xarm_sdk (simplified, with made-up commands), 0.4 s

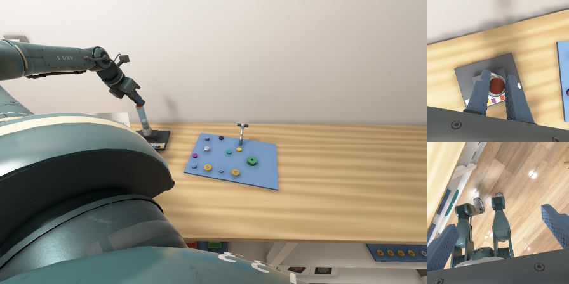R 372 -188 396, 0 0 -100, 0 -100 0, 110. L 312 721 207, 45 13 -88, 29 -96 1, 20. Base. Head 46 42. Camera 87 60 555, 52 54 -67, 72 -69 0
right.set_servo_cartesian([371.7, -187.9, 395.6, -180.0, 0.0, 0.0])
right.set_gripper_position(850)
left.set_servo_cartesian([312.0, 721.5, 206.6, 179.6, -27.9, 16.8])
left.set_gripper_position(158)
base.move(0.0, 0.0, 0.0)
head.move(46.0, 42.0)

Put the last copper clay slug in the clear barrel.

right.set_servo_cartesian([371.8, -187.8, 395.6, -180.0, 0.0, 0.0])
left.set_servo_cartesian([311.8, 721.0, 204.6, 179.7, -27.9, 16.7])
left.set_gripper_position(82)
